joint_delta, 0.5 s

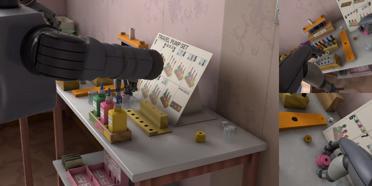R joints 75 -3 -95 69 -137 63 -112, 583 149 838, 0 0 -100, 95 30 0, 44, tips 15 17 124, 24 76 125, 7 76 125, -10 40 66, -22 39 59. L joints 0 73 34 130 77 -96 29, 397 395 1080, 0 0 -100, -100 0 0, 96, tips 15 12 123, 21 -106 124, 4 -106 125, -13 -107 122, -28 -104 102. Torso joints 671. Base. Camera -428 -1013 1413, 65 68 -34, 73 -68 1

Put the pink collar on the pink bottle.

R499499499499499498502488t500506500i500494500m500494500l500500500 B500500500
